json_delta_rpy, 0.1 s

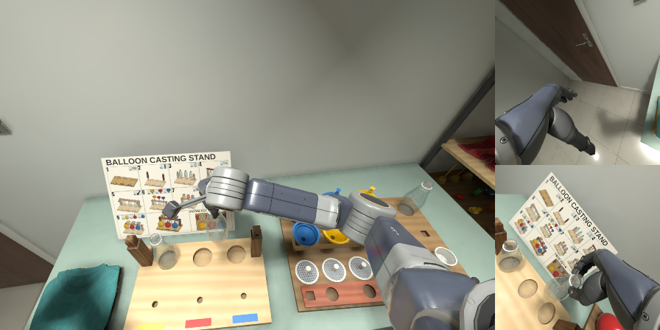R 463 41 1045, 1 0 -100, 95 30 1, 23, tips 15 28 124, 24 66 125, 6 66 125, -10 43 56, -22 42 51. L 162 684 1245, 0 0 -100, -60 -80 0, 96, tips 15 12 123, 21 -106 124, 4 -106 125, -13 -107 122, -28 -104 102. Base. Camera 115 -9 1547, 71 -10 -70, -13 -99 0

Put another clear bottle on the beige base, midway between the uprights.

{"right": {"position": {"x": -7.0, "y": 13.8, "z": -8.0}, "grip": 0.08}, "left": {"position": {"x": 0.0, "y": 0.3, "z": -0.2}}}
